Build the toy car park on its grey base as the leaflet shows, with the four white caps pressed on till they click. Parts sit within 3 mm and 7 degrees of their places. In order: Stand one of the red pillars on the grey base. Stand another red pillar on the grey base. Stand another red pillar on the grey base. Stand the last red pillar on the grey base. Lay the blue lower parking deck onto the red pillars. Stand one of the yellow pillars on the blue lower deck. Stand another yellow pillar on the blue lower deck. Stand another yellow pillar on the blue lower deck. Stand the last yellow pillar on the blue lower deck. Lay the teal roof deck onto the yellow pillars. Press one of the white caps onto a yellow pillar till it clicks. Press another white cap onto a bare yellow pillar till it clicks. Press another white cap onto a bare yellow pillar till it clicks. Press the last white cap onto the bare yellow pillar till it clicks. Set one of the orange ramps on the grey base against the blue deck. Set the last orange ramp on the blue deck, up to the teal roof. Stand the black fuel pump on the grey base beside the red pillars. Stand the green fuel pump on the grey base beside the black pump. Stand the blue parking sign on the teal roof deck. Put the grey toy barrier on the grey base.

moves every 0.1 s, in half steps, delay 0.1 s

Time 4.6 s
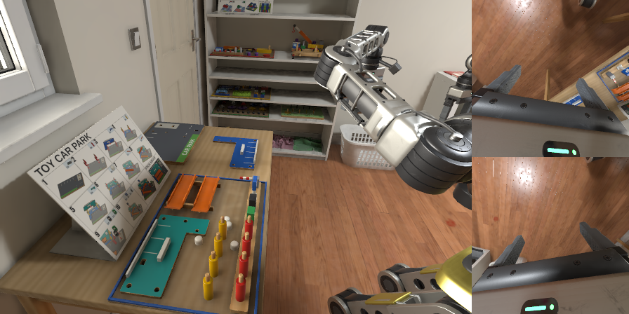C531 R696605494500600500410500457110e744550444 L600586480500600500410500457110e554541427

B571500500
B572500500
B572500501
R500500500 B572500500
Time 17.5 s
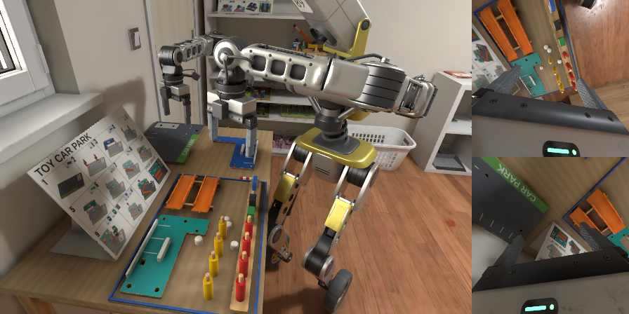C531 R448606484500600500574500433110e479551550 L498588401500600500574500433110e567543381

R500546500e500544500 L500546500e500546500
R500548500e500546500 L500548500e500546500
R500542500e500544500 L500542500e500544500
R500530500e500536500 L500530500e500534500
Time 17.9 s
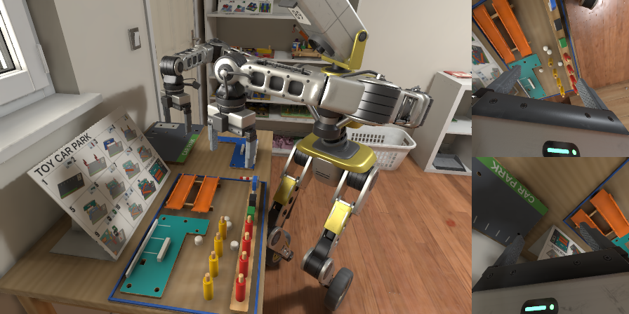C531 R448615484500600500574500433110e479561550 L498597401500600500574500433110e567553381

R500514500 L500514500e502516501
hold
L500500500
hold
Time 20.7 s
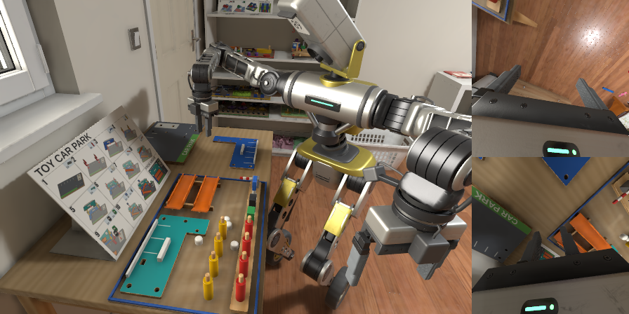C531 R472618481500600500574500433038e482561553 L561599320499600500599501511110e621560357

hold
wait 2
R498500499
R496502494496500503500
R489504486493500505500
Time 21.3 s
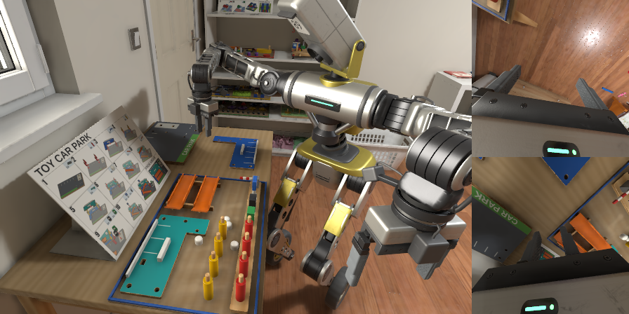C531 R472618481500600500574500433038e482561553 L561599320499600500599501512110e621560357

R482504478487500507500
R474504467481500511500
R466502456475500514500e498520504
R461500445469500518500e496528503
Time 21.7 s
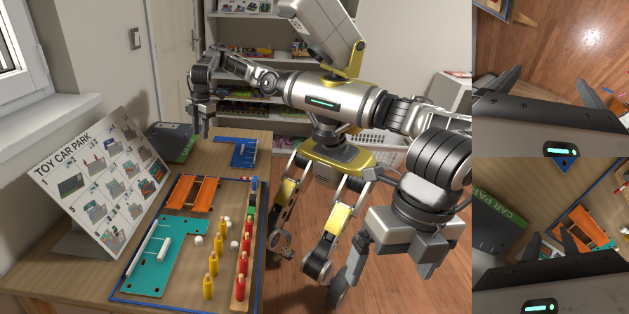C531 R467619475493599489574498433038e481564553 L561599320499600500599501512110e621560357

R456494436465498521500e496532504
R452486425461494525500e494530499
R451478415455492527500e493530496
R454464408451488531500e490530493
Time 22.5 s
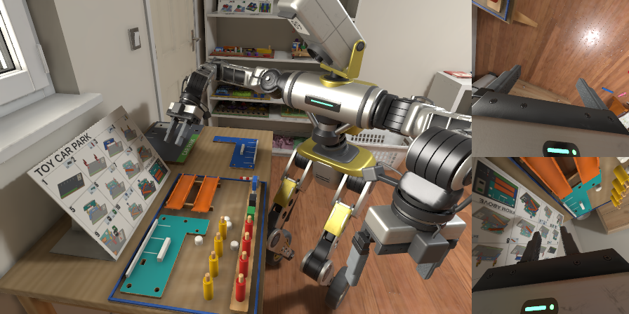C531 R449605440464562430586493449038e477579549 L561599320499600500599501512110e621560357

R517366399440464557500e480522468
R542354411442460563500e479518465
R567344424443454570500e478512462
R594346442445450575500e478506458
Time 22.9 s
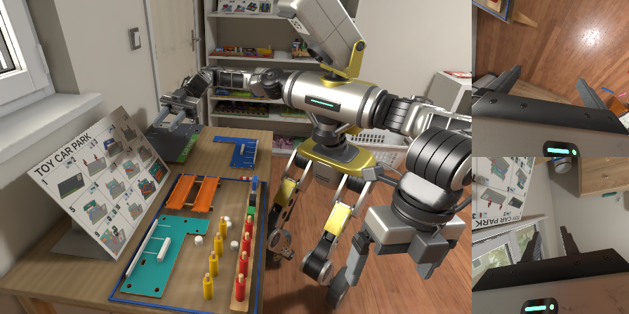C531 R456572418475505403594523477038e472583542 L561599320499600500599501512110e621560357

R618360460449448580500e478498458
R638382479456448583500
R652412495463446589500
R655446508468446591500
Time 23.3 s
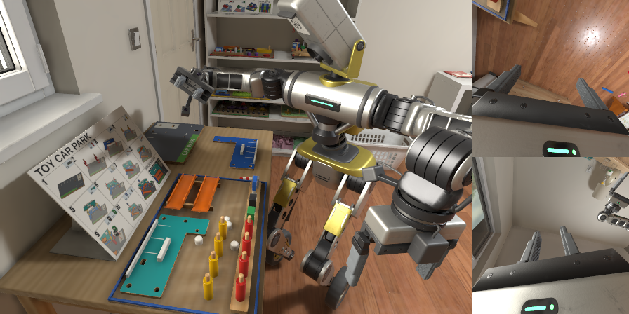C531 R480549411515474405575566494038e468581532 L561599320499600500599501512110e621560357

R649484516476448593500
R635520520484450595500
R613550525490454596500e489468454
R584572524497460595500
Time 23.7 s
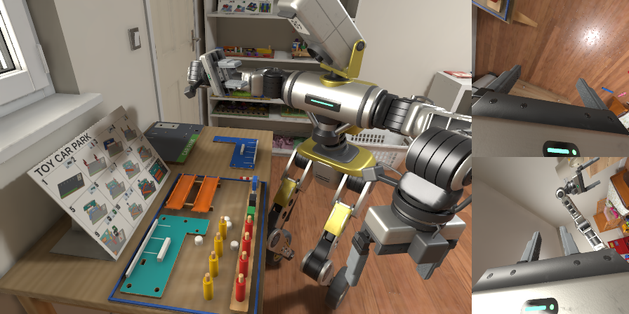C531 R513549415567495426507600500038e464574523 L561599320500600500599500512110e621560357

R552586521503466593500
R522590520508472591500
R493586519512478589500
R468576515514484585500e505448476
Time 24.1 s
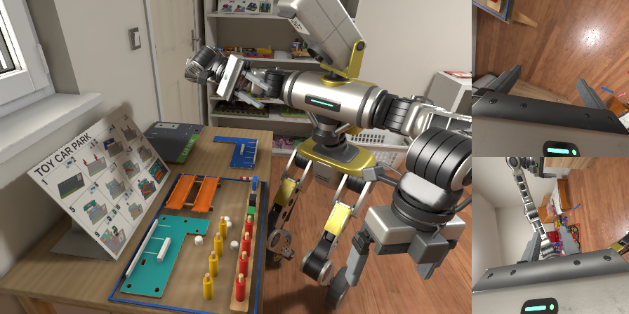C531 R519565418570541441450586500038e464566516 L561599320499600500599500512110e621560357

R449564513514490579500e508448479
R437550511515494572500e509454482
R430534510514498565500e508462484
R429520512514502558500e511462487
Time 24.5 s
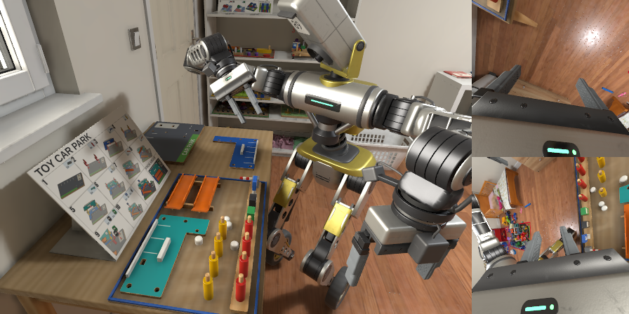C531 R508578421539579452411546504038e465556512 L561599320499600500599501512110e621560357

R436508513513506551500
R443500512512506544500
R451496509509506536500
R461494507507504526500
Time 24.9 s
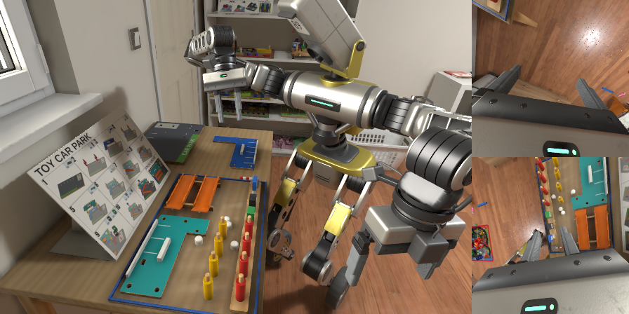C531 R495579424507591460401512510038e467550511 L561599320499600500599501512110e621560357

R473494505505504518500
R486498502502502510500
hold
R499500502
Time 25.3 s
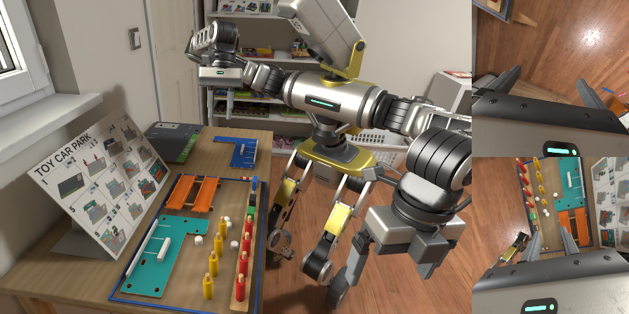C531 R490579425496593463401500512038e468549510 L561599320499600500599501512110e621560357

hold
hold
R507506490
R512516479500502500500
R521536468500506500500
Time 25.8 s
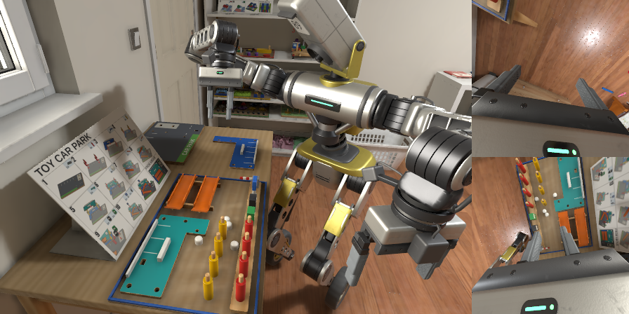C531 R490579424496593463401500512038e468549508 L561599320499600500599501512110e621560357

R526554457500512500500
R533574443500520500500e505496436
R540590433500526500500e511496416
R543600427500528500500
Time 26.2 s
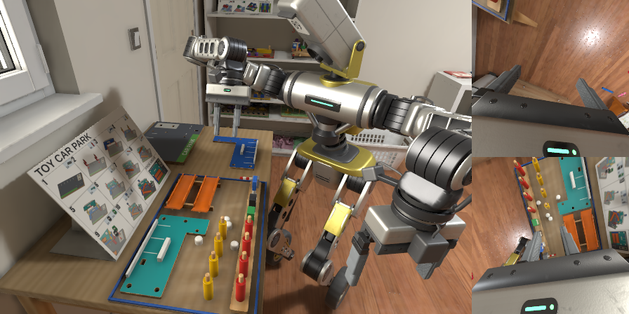C531 R496592414491593464403500523038e468548495 L561599320499600500599501512110e621560357

R543602427500530500500
R542602429500530500500
R541600431500528500500
R537588438498522499500
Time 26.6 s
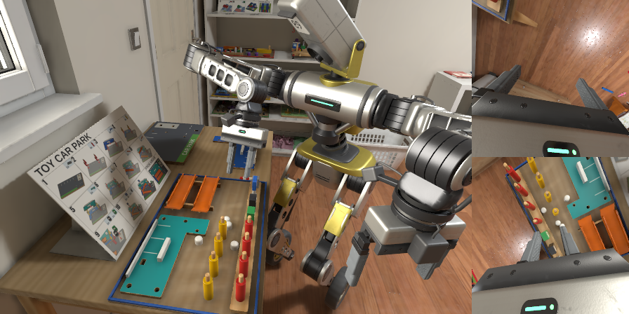C531 R505614398484593467410499543038e474553472 L561599320499600500599500512110e621560357

R529572450497518501500
R521552463
R514534476500504500500e520514470
R506516487
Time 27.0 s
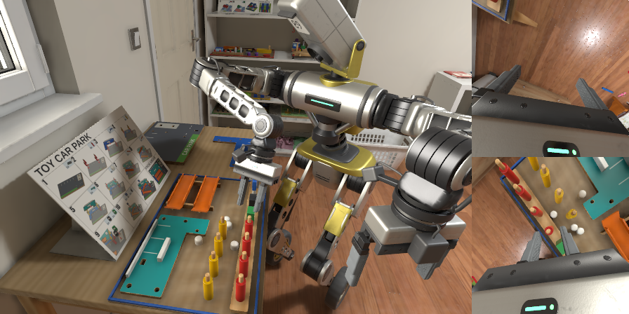C531 R510628388480593468415499552038e479559460 L561599320499600500599501512110e621560357

hold
hold
hold
R500510500
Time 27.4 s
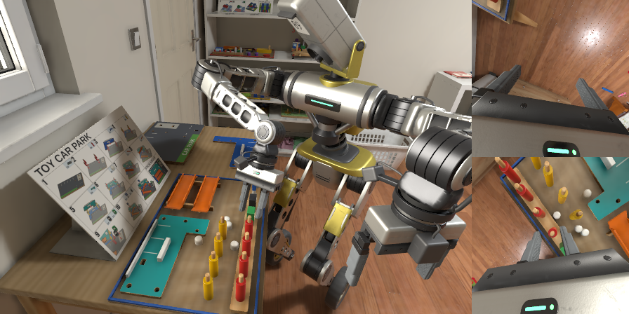C531 R511629387480593469415499553038e480559460 L561599320499600500599501512110e621560357

R499520502
R499534502
R497542501
R498548499
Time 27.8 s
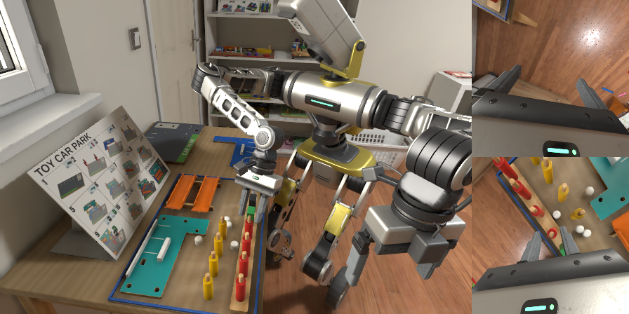C531 R511636388480593469415499553038e479563459 L561599320499600500599501512110e621560357

R500544500
R500534500
R500524500
hold
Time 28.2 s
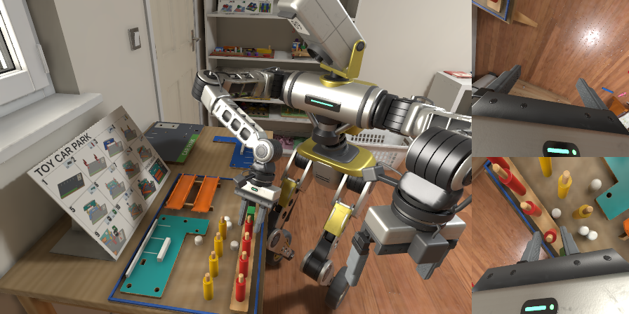C531 R511643387480593469415499553038e479567458 L561599320499600500599501512110e621560357

R500504500
hold
R500500500498502499462
hold
R500500500500500500500
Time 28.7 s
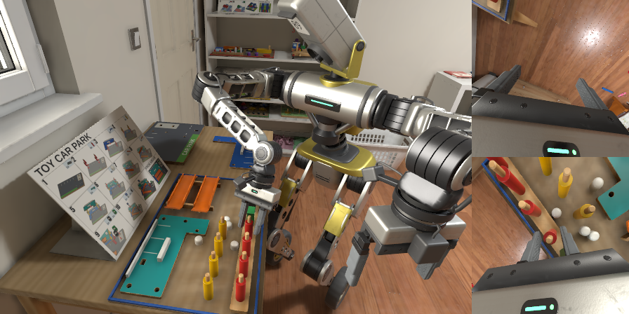C531 R511644387480593468416500554021e479568458 L561599320499600500599501512110e621560357

hold
hold
hold
R500482500
R499466502
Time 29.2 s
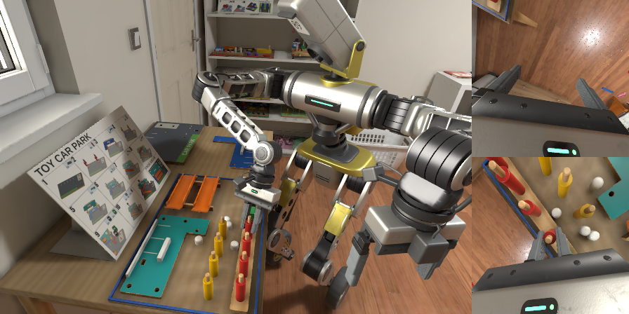C531 R511644387480593468415500553020e479567458 L561599320499600500599501512110e621560357

R495454511
R485454521500502500500e488466525
R470460539500504500500
R456470556500508500500
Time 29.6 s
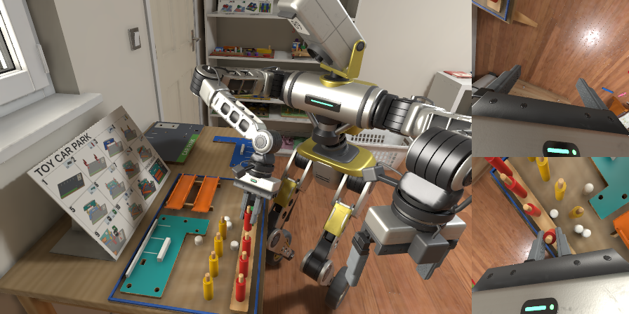C531 R508634391479593468416500554020e476561464 L561599320499600500599501512110e621560357

R438482579500516500500
R423492596500522500500
R417500604500526500500e457494608
R415504607502528501500e466498613
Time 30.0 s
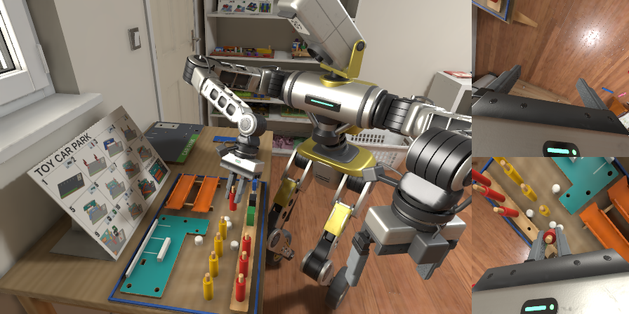C531 R495631409476592470423501564020e467559484 L561599320499600500599501512110e621560357

R417506608502530501500e472508618
R416506610500530500500e483518623
R415506607500530500500e494520629
R415506607502530501500e505526630
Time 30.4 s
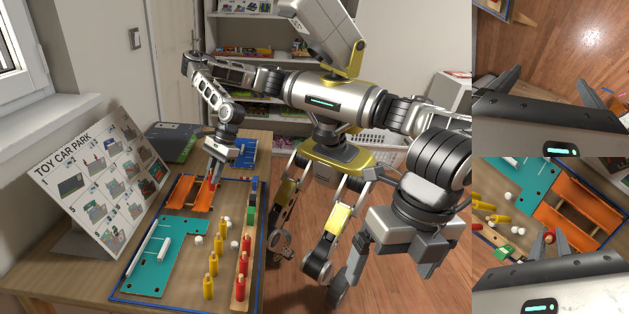C531 R478632432470592476439501579020e464562511 L561599320499600500599501512110e621560357

R415506607502530501500e517532627
R414506609500530500500
R413506608500530500500
R412504606502532501500
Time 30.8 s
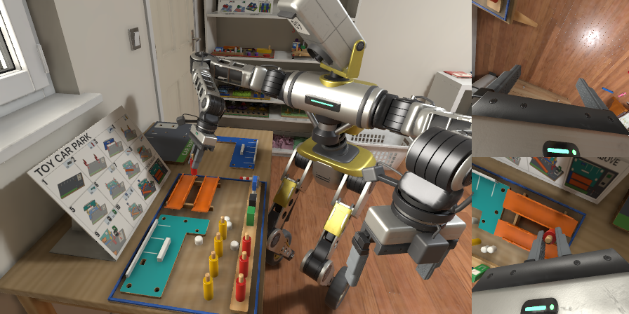C531 R460633456466592483457501590020e470570538 L561599320499600500599501512110e621560357

R413506604502532501500
R411506603500530500500
R405506600500530500500
R403504597502530501500
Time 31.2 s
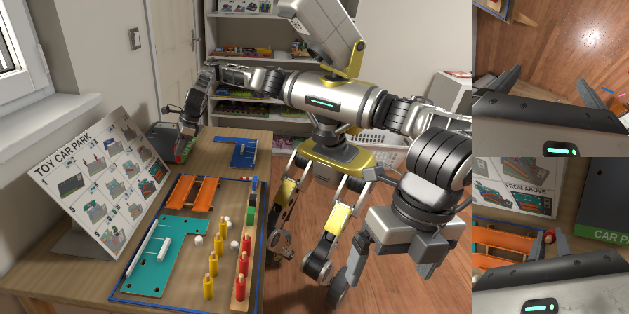C531 R442634478464593491479501598020e481579554 L561599320499600500599501512110e621560357

R399504591502530501500
R398504583501528503500e510510507
R403504565499526502500
R407502543499522502500
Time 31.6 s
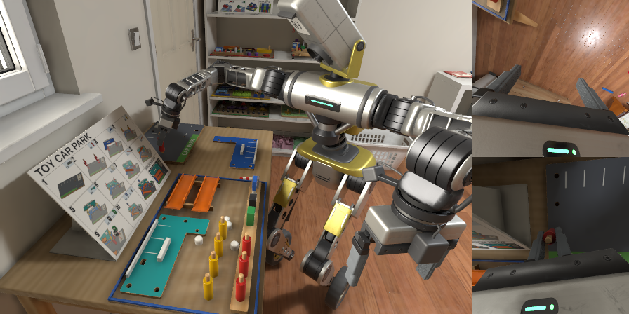C531 R419636499462593500502501600020e483581557 L561599320499600500599501512110e621560357

R405502520502518501500
R405504502502514501500
R411506494499508502500
R424510491499504502500
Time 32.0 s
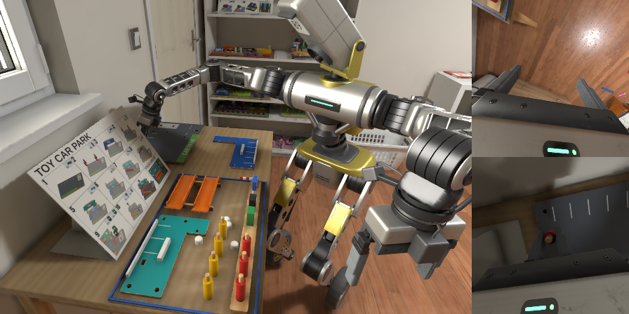C531 R399637503463593504513501599020e475575546 L561599320499600500599501512110e621560357

R448516492
R470518492
R489512495499500502500
R497504496
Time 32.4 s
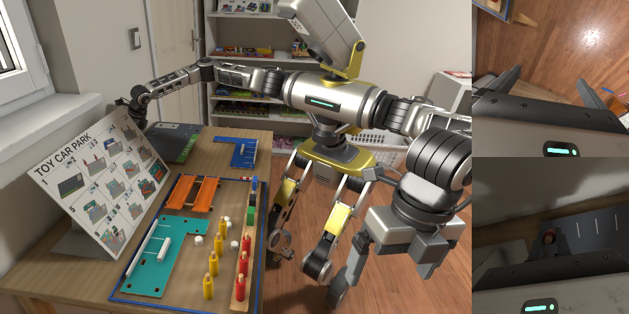C531 R392640502462593505514501599020e471574540 L561599320499600500599501512110e621560357

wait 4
R501500498
hold
hold
hold
R498502499
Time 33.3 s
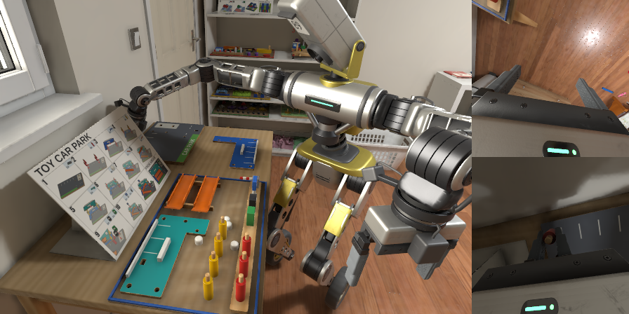C531 R392640502462592504514501599020e471574540 L561599320499600500599501512110e621560357

R498506499
R498510499
R500512500
R500512500
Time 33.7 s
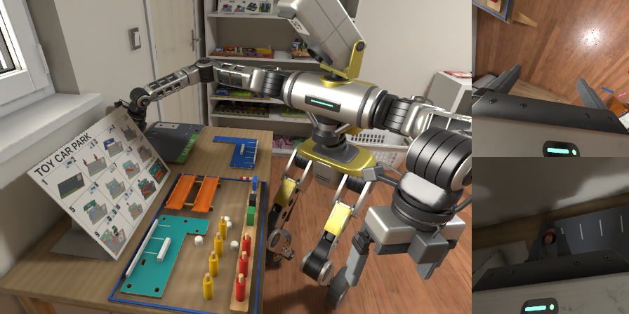C531 R392642501462592504514501599020e470574539 L561599320499600500599501512110e621560357

R502512501
R500514500
R500520500500500500500
R500522500
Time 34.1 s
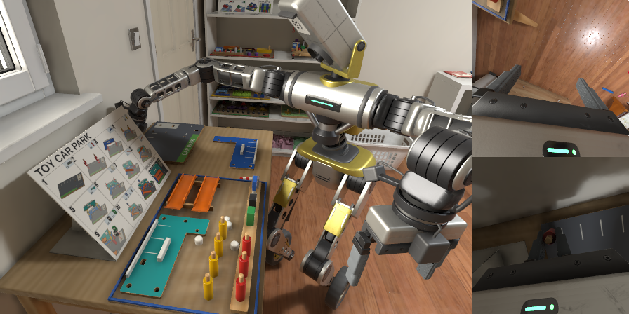C531 R392642501461592505514501599020e470574539 L561599320499600500599501512110e621560357

hold
hold
R500520500
R500514500
R500510500
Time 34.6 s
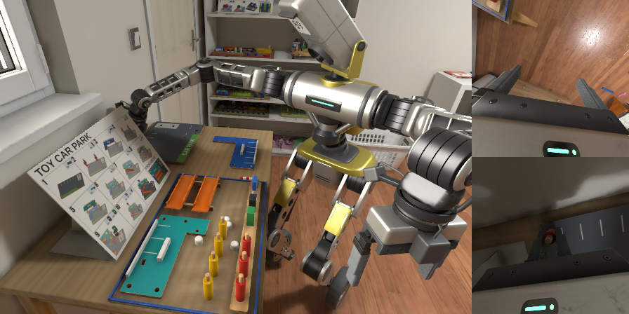C531 R392642501461592505514500599020e470574539 L561599320499600500599501512110e621560357

R502504501
R502500501
hold
R500502500
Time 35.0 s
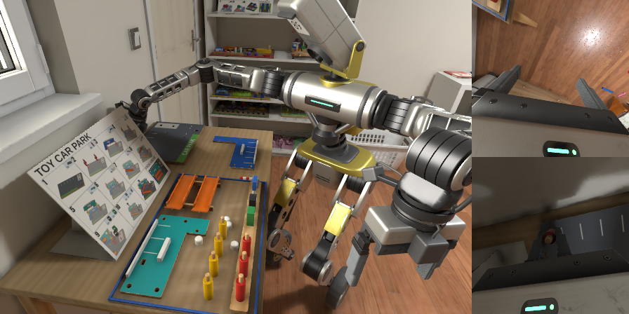C531 R392642502461592505514501599020e471574539 L561599320499600500599501512110e621560357

R500508500
R500510500
R500508500
R500508500
